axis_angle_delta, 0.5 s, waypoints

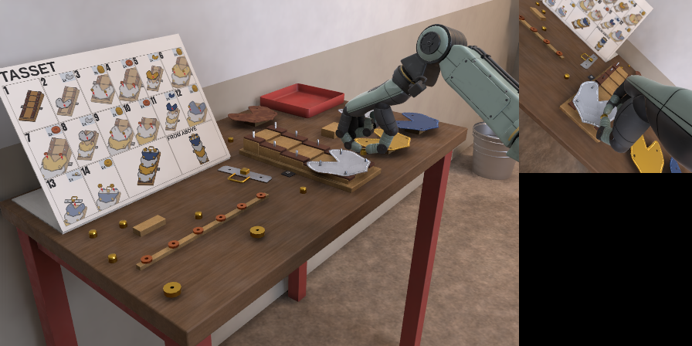R 518 -14 849, 0 1 -100, 94 33 0, 1, tips 22 41 128, 25 67 131, 8 54 76, -14 52 67. Base. Camera -92 782 1277, 69 -58 -43, -65 -76 -1

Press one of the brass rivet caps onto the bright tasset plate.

position: 0.1 -1.2 -0.8; rotation: -0.88 -0.11 -0.45 0.9; gripper: 0.0; thumb: 0.1 1.1 -0.5; index: 0.2 -1.1 -0.6; middle: 0.0 -0.1 0.0; ring: 0.0 -0.1 0.0
base: 0.0 0.0 0.0
